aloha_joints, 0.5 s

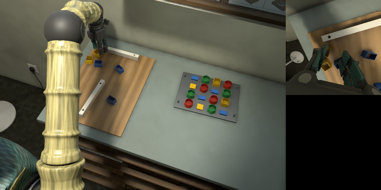R joints 130 -14 11 74 0 -54 52, 873 29 81, 0 -1 -100, -57 -82 0, 46. Torso joints 602. Base. Camera -14 -488 1091, 54 17 -82, 31 -95 1
[2.264, -0.237, 0.191, 1.296, -0.005, -0.945, 0.909, 0.41, 0.602, 0.000, 0.000, 0.000]

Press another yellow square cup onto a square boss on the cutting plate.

[2.229, -0.233, 0.246, 1.248, -0.061, -0.958, 1.003, 0.41, 0.601, 0.000, 0.000, 0.000]
